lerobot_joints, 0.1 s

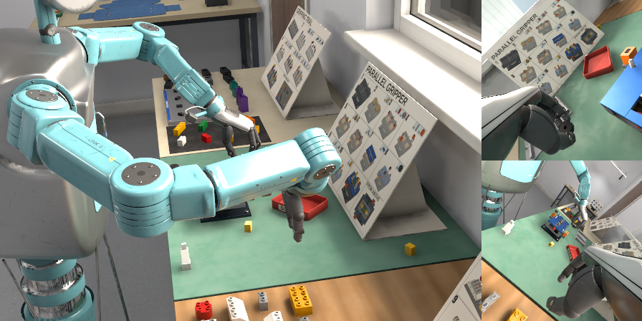R joints 83 58 -70 78 115 -81 -73, 524 -319 133, 0 0 -100, 2 100 0, 18, tips 15 24 124, 15 70 126, 6 43 74. L joints 86 54 -97 125 32 -64 75, 496 178 64, 5 0 -100, -98 20 -5, 17, tips 16 -30 124, 24 -62 125, 6 -62 125. Torso joints 232. Base. Camera 305 -1354 773, 11 90 -42, 99 -15 -6
{"right_j1.pos": 82.7, "right_j2.pos": 58.3, "right_j3.pos": -69.7, "right_j4.pos": 78.3, "right_j5.pos": 114.9, "right_j6.pos": -80.8, "right_j7.pos": -73.1, "right_grip.pos": 19, "right_thumb_x.pos": 14.9, "right_thumb_y.pos": 23.5, "right_thumb_z.pos": 123.9, "right_index_x.pos": 15.1, "right_index_y.pos": 70.1, "right_index_z.pos": 125.6, "right_middle_x.pos": 6.1, "right_middle_y.pos": 43.4, "right_middle_z.pos": 74.3, "left_j1.pos": 86.2, "left_j2.pos": 53.6, "left_j3.pos": -97.5, "left_j4.pos": 124.5, "left_j5.pos": 32.3, "left_j6.pos": -64.2, "left_j7.pos": 74.6, "left_grip.pos": 18, "left_thumb_x.pos": 15.9, "left_thumb_y.pos": -29.8, "left_thumb_z.pos": 123.9, "left_index_x.pos": 23.9, "left_index_y.pos": -62.4, "left_index_z.pos": 125.4, "left_middle_x.pos": 5.6, "left_middle_y.pos": -62.1, "left_middle_z.pos": 125.0, "t1.pos": 232.4, "forward.pos": 0.0, "left.pos": 0.0, "turn_left.pos": 0.0}

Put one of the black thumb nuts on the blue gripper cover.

{"right_j1.pos": 82.7, "right_j2.pos": 58.4, "right_j3.pos": -69.7, "right_j4.pos": 78.3, "right_j5.pos": 115.0, "right_j6.pos": -80.8, "right_j7.pos": -73.1, "right_grip.pos": 19, "right_thumb_x.pos": 15.1, "right_thumb_y.pos": 23.3, "right_thumb_z.pos": 124.0, "right_index_x.pos": 15.0, "right_index_y.pos": 69.9, "right_index_z.pos": 125.6, "right_middle_x.pos": 5.7, "right_middle_y.pos": 43.5, "right_middle_z.pos": 73.8, "left_j1.pos": 90.6, "left_j2.pos": 49.9, "left_j3.pos": -97.9, "left_j4.pos": 126.3, "left_j5.pos": 37.2, "left_j6.pos": -64.4, "left_j7.pos": 71.0, "left_grip.pos": 3, "left_thumb_x.pos": 17.4, "left_thumb_y.pos": -46.5, "left_thumb_z.pos": 119.0, "left_index_x.pos": 22.5, "left_index_y.pos": -53.8, "left_index_z.pos": 122.6, "left_middle_x.pos": 5.6, "left_middle_y.pos": -53.1, "left_middle_z.pos": 121.9, "t1.pos": 232.3, "forward.pos": 0.0, "left.pos": 0.0, "turn_left.pos": 0.0}
